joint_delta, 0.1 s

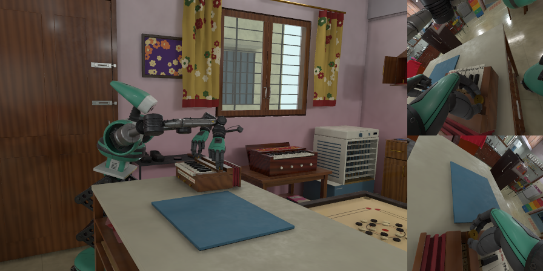R joints 132 42 -118 70 78 -105 113, 618 -403 116, 0 1 -100, -9 -100 -1, 18, tips 15 30 124, 24 63 125, 6 63 125, -10 42 57, -22 42 51. L joints 108 0 -76 62 116 -81 -53, 491 -163 121, 1 0 -100, 45 89 0, 17, tips 14 -30 125, 24 -62 126, 7 -61 126, -10 -41 58, -22 -41 52. Torso joints 146. Base. Camera 623 -1916 466, -6 99 -13, 100 6 2

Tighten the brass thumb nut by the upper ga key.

R481460501434522456557485t501514496i499494498m500495498r499501499l500500499 L511464490430543440390485t501486496i498509497m500507497r499499499l500500500 B500500500
